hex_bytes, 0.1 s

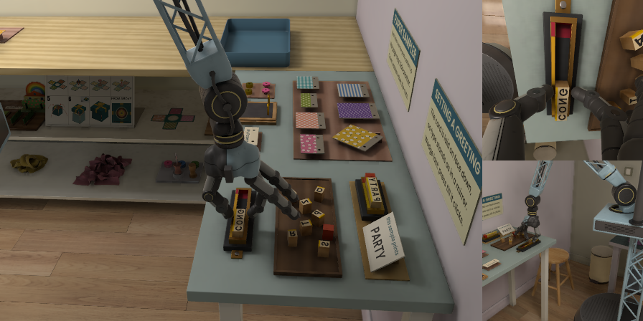R -21 687 822, 9 100 0, 99 -9 -10, 29, tips 0 -27 176, 30 116 164, 0 25 179, -30 119 162. Base. Camera 731, -2 56 83, 100 3 0

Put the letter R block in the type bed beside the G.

7FC80B7948008027E3CFE80080080080080D7F6800800800800800800800800800
